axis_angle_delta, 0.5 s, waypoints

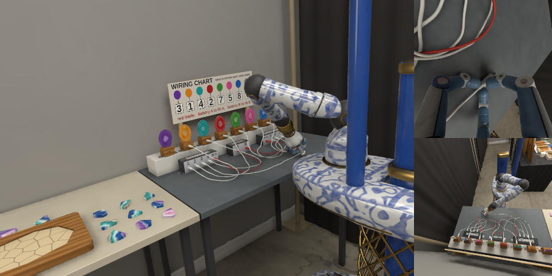R 428 -216 826, 0 -56 -83, -87 -41 28, 12, tips 0 -14 133, 12 7 133, -12 8 133. Base. Camera -491 943 1347, 81 -52 -26, -56 -82 -11

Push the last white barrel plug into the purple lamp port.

position: -0.1 -0.1 -0.8; rotation: -0.23 0.97 0.02 0.2; gripper: 0.0; thumb: 0.0 0.7 -0.3; index: -0.6 -0.3 -0.4; middle: 0.7 -0.5 -0.4
base: 0.0 0.0 0.0
